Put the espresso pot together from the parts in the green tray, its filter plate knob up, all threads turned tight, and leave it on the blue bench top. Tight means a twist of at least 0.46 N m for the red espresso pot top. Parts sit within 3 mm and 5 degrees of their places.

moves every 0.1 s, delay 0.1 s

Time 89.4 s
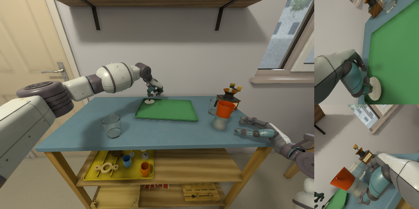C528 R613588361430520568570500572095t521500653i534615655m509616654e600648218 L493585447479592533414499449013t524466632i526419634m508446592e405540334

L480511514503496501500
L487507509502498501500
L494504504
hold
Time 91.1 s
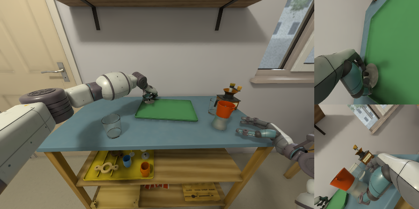C528 R613588360430520568570500572095t521500653i534615655m509616654e600648218 L484597455475590536418500443016t524467633i526416635m508446593e404546334

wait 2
Lt500499500i500501500
Lt500496500i501505500
hold
Lt500496500i501505500
Li500505500
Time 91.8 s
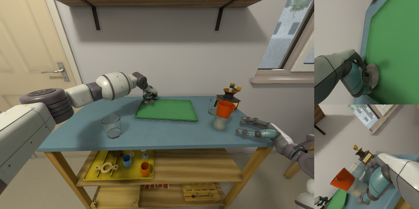C528 R613588360430520568570500572095t521500653i534615655m509616654e600648218 L484597455475590536418500443011t524464633i526420635m508446593e404546334

Lt500503500i500505500
Li500505500
Li501505500
Li501505500
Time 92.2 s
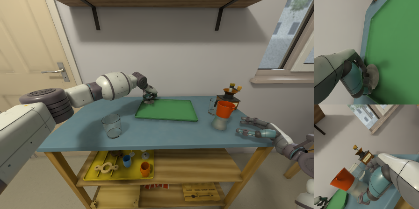C528 R613588360430520568570500572095t521500653i534615655m509616654e600648218 L484597455475590536418500443011t524466633i527426635m508446593e404546334

Li501505500
Li500505500
Li500505500
Li501505500
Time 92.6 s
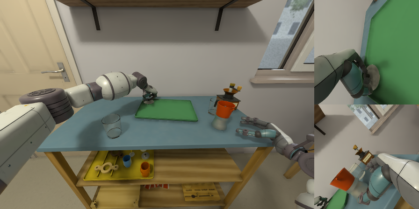C528 R613588360430520568570500572095t521500653i534615655m509616654e600648218 L484597455475590536418500443010t524468633i527430635m508446593e404546334

Li500501500
Lt500497499i500501499m500500499
Lt500494498i500503498m500500496
L500502500t500493498i501504498
L501499499t500495498m500500496
L504495498500501500500m500500496
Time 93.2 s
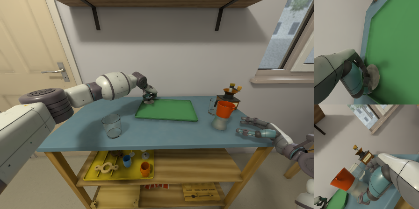C528 R613588360430520568570500572095t521500653i534615655m509616654e600648218 L484597455475590536418500443006t525465634i527431634m508446589e403546334

L512489492500503500500t500498498m500500496
L522482485500506500500t499501499i500502499m500500496
L533477477500509500500m500500496e503491501
L542476471500511500500e505489502
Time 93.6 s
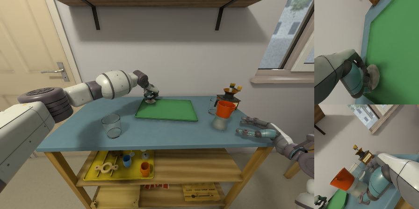C528 R613588360430520568570500572095t521500653i534615655m509616654e600648218 L489593451477590537415500447006t525464633i528431635m509445585e403544334

L546477468500512500500t500499500m500500499e506489502
L545481468500512500500i501503499e508492503
L545478469500512500500t501498499m500499499e512492504
L546478468499513500500t501497499i501504498m500499498e514492504
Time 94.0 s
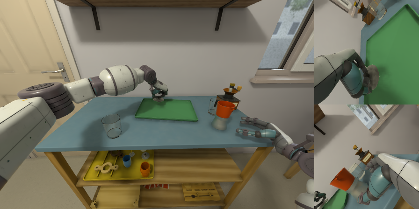C528 R613588360430520568570500572095t521500653i534615655m509616654e600648218 L507584439483589541408500462007t524465633i527431635m509445582e406540335

L548477467499513500500t500498499e519491506
L548478467499512500500m500500498e519492505
L548477467500512500500t500498498i501505497e522491506
L547478467500513500500t500500499i500503498e522491505
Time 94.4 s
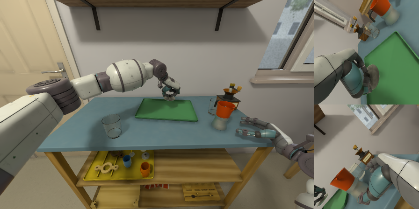C528 R613588360430520568570500572095t521500653i534615655m509616654e600648218 L527575426490590544402500479007t525464633i528431635m509444580e413537337

L548479467499513500500i500502499m500500501e525492505
L548478467499513499500m500500502e526493505
L549479466499513499500m500501503e529493505
L549479467500513500500e531492504
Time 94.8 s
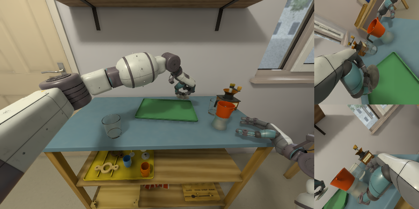C528 R613588360430520568570500572095t521500653i534615655m509616654e600648218 L548566412499590544400500497007t525465633i527431635m509445580e423533339

L548481467500513500500m500500502e532491503
L546487468500512500500i500503499
L543490471500512500500m500499500
L540496472499511500500
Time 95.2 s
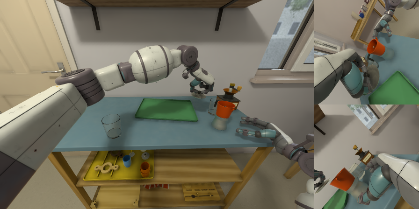C528 R613588360430520568570500572095t521500653i534615655m509616654e600648218 L568558398507589544401500516007t525465633i527431635m509445583e436530341

L540498473499511499500e529499500
L540499473500510499500m500501501e532500500
L538499474500510500500e532503499
L534502477500509500500e530505499
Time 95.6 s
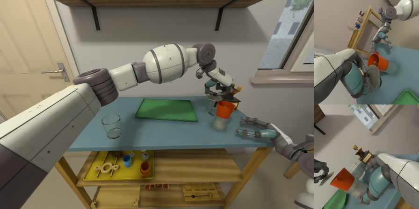C528 R613589360430520568570500572095t521500653i534615655m509616654e600648218 L586557387514590542405500531007t525465633i527431635m509445583e450530341

L525500484500507499500e519500498
L515500489500504499500e512500499
L506498495
L502502498500501500500
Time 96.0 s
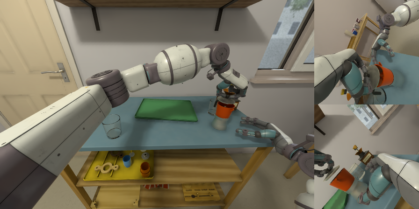C528 R613588360430520568570500572095t521500653i534615655m509616654e600648218 L597557379518590540409500540007t525465633i527431635m509446583e459531341

hold
hold
L500501499499500500500
L500502499
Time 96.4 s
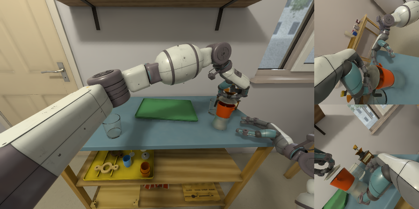C528 R613588360430520568570500572095t521500653i534615655m509616654e600648218 L598557378519590540409500541007t525465633i527431635m509446583e459531341

L500505500498500500500
L500507500497500499500
L500509500
L499509500498500500500
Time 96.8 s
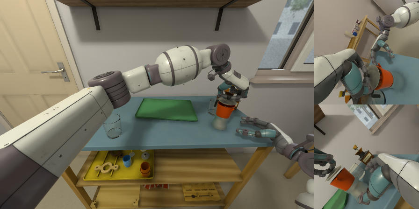C528 R613588360430520568570500572095t521500653i534615655m509616654e600648218 L598559378519591538409502541007t525465633i527431635m509446583e460533341

L500508499
L500507499
L500506500
L500504500
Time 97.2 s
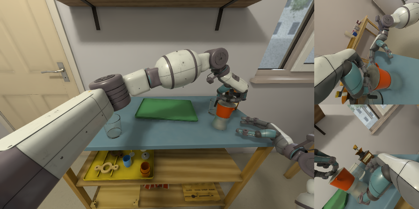C528 R613588360430520568570500572095t521500653i534615655m509616654e600648218 L598562378519591536409503541007t525465633i527431635m509446583e459535341

hold
Li501503498m500500499
L500502501500500500500t500498499i501504498m500499498
Lm500499497
L500502500t500497499i501505498m500499497
L500501500t500497499
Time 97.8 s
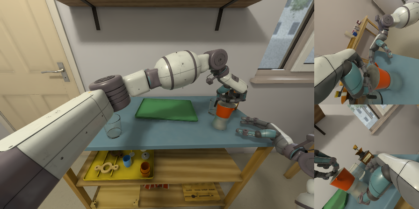C528 R613588360430520568570500572095t521500653i534615655m509616654e600648218 L598563378519591536409503541007t525465633i528431634m509445582e459536341

L500500500m500500498
hold
Li500504498
Lt500500499i500501499m500500501
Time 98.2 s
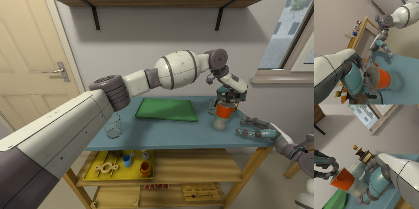C528 R613588360430520568570500572095t521500653i534615655m509616654e600648218 L597562378519591536409503541006t525464633i528431635m509444579e459536341

Lt500501500i500499500
hold
Lt500501500i500499500
Lt500501500i500499500
Lt500504500i500497500
Lt500507500i499491500m500501504
Li498489500m500500507
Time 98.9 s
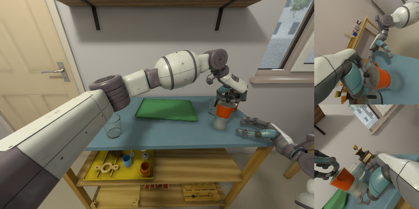C528 R613588360430520568570500572095t521500653i534615655m509616654e600648218 L597563378519591536409503541012t525468633i528428635m509444580e459536341

Lt500501500m500500507
Lt500498500m500500507
Lt500496500m500501506
hold
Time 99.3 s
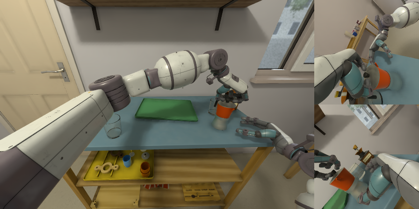C528 R613588360430520568570500572095t521500653i534615655m509616654e600648218 L597563378519591536409503541019t524471633i526418635m509445589e459536341

Lt500497500m500500503
hold
Lt500498500
L500497500
L500492500
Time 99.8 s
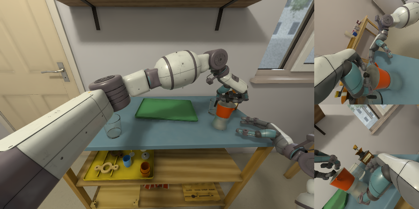C528 R613588360430520568570500572095t521500653i534615655m509616654e600648218 L597562378519591536409503541015t524467634i526418635m509446593e459536341

L498485499
L495480498t500502500i500497501e495487499
L488474497t499505500i499494500e491484500
L481470495t500509501i499491500e484484500
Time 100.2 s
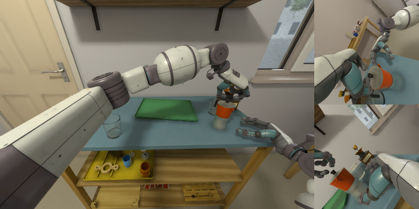C528 R613588360430520568570500572095t521500653i534615655m509616654e600648218 L596556378519591536409503541017t524468633i526416635m509446593e459533341

L476472494t499510504i498490504e478486500
L475474494t497511510i497489510e478488500
L480483495t498508510i498495509e483494500
L488489497t497504507i499496506e490496500
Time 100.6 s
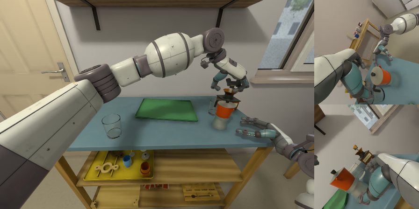C528 R613588360430520568570500572095t521500653i534615655m509616654e600648218 L587545375519591536409503541036t522480641i523403643m509446593e451527341

L495495499t498500502
Lt498500500
Lt501501500
hold
